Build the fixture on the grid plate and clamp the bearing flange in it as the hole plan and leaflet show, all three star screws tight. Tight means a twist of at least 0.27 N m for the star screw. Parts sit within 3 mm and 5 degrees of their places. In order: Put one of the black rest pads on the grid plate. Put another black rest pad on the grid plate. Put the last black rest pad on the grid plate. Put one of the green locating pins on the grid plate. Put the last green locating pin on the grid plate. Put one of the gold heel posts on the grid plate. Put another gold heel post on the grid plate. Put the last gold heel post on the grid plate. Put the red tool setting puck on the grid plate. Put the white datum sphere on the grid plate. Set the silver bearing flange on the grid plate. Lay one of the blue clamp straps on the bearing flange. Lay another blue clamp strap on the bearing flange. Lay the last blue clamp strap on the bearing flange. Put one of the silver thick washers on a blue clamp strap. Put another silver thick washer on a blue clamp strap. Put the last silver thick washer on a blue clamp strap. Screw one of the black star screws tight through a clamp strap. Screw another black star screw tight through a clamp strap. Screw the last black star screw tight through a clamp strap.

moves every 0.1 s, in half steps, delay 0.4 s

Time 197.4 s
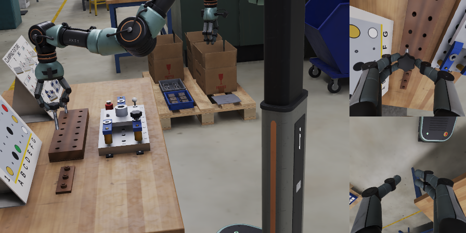C522 R533635807500600500454500411029t500477645i512522646m488522646e608587782 L393639637499600500588501548030t500523645i512477646m488477646e468583609

hold
hold
hold
L519494502502484501500
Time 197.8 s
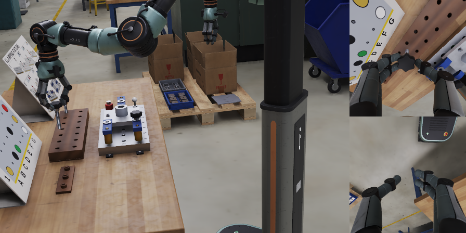C522 R533635807500600500454500411029t500477645i512522646m488522646e608587782 L394639636500600500571501570030t500523645i512477646m488477646e469583608

L539490508502466501500
L561486513500446500500
L576482517500430500500
L586482520500420500500
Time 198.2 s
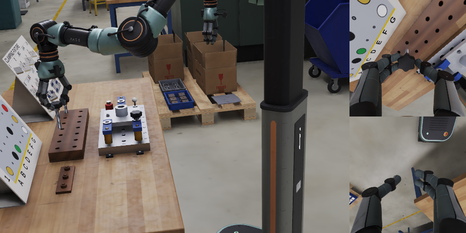C522 R533635807500600500454500411029t500477645i512522646m488522646e608587782 L395639637499600500568500573030t500523645i512477646m488477646e470583607

L588486522500418500500
L585488522500418497500
L579492520500424497500
L567498515500436497500
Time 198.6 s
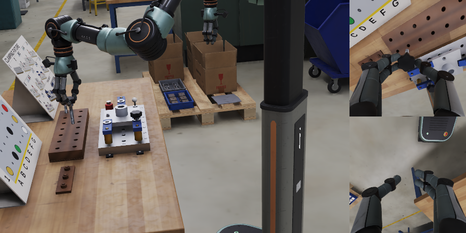C522 R533635807500600500454500411029t500477645i512522646m488522646e608587782 L412636641499600499520501598030t500523645i512477646m488477646e478583598

L554504513500448500500
L539512508501462498500
L526516506500476497500
L513510503498488499500
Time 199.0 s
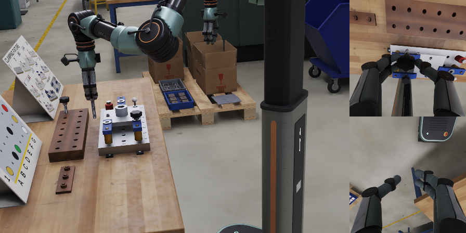C522 R533635807500600500454500411029t500477645i512522646m488522646e607587782 L426635645500600499475501597030t500523645i512477646m488477646e485583592

L504502501500496500500
hold
hold
L504500498
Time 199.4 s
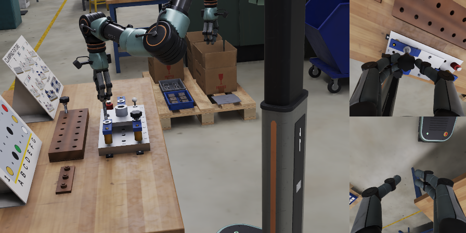C522 R533635807500600500454500411029t500477645i512522646m488522646e607587782 L431638646501600498456502590030t500523645i512477646m488477646e489585593

L504502498
L504506498
L503508500
L503508500
L500508500
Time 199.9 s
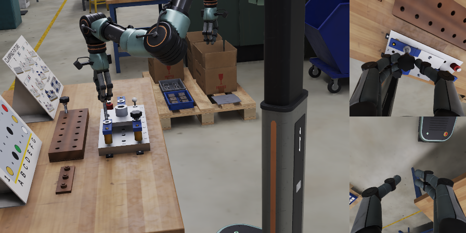C522 R533635807500600500454500411029t500477645i512522646m488522646e607587782 L432638646501600499456502590030t500523645i512477646m488477646e489585592

L501508498
L501508498
hold
hold
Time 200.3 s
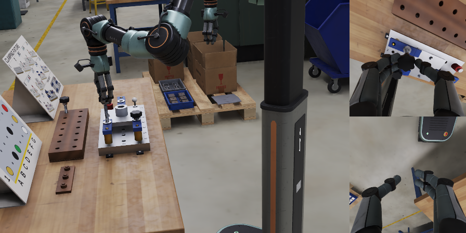C522 R533635807500600500454500411029t500477645i512522646m488522646e607587782 L432640646501600499456502590030t500523645i512477646m488477646e490587593

hold
L503514500
L503532500
L503544500
